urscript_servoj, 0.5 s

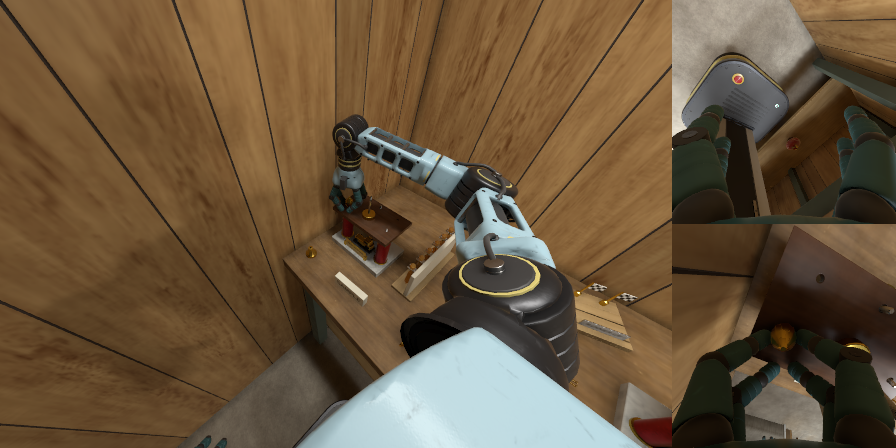R joints 56 68 -48 89 -102 100 -12, 478 -431 932, 0 0 -100, -89 -45 0, 20, tips 19 -18 130, 19 18 131, -19 11 130, -19 -12 130. L joints -42 12 0 132 -150 81 -40, 240 171 709, 11 -37 -92, 67 -65 34, 112, tips 19 66 131, 19 -66 131, -19 -66 131, -19 66 131. Torso joints 671. Base. Head -42 45. Camera 112 -56 1374, 53 -47 -71, -67 -74 0
servoj([0.9766, 1.1930, -0.8303, 1.5579, -1.7834, 1.7453, -0.2021]) # right
rq_move(209) # right
set_thumb([0.019, -0.018, 0.130]) # right
set_index([0.019, 0.018, 0.131]) # right
set_middle([-0.019, 0.011, 0.130]) # right
set_ring([-0.019, -0.012, 0.130]) # right
servoj([-0.7282, 0.2039, -0.0008, 2.3121, -2.6214, 1.4123, -0.6968]) # left
rq_move(0) # left
set_thumb([0.019, 0.066, 0.131]) # left
set_index([0.019, -0.066, 0.131]) # left
set_middle([-0.019, -0.066, 0.131]) # left
set_ring([-0.019, 0.066, 0.131]) # left
set_torso([0.671])
set_base([0.000, 0.000, 0.0000])
set_head([-0.7314, 0.7838])

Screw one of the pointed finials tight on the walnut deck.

servoj([0.9878, 1.1156, -0.7973, 1.4773, -1.8457, 1.7745, 0.7016]) # right
rq_move(248) # right
set_thumb([0.019, -0.003, 0.124]) # right
set_index([0.019, -0.005, 0.121]) # right
set_middle([-0.019, -0.006, 0.121]) # right
set_ring([-0.019, 0.005, 0.121]) # right
set_base([0.000, 0.000, -0.0001])
